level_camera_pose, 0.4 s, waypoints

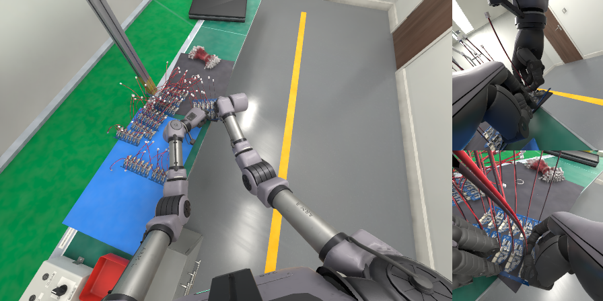R -53 688 486, -41 90 -12, -7 10 99, 0, tips 15 40 108, 21 51 109, 5 45 63, -12 43 56, -28 40 51. L -96 686 448, 37 81 44, -53 58 -62, 0, tips 21 -44 81, 21 -50 125, 5 -44 74, -11 -40 66, -27 -38 59. Base. Camera 700, 0 93 36, 100 0 0
R487672371459590488493510599000t500500500i500500500m500500500r500500500l500500500 L476672362537581544447558438000t500500500i500500500m500500500r500500500l500500500 B500500500

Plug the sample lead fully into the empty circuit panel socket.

R487673371t501506497i500495497m500500501l500500501 Li500497500
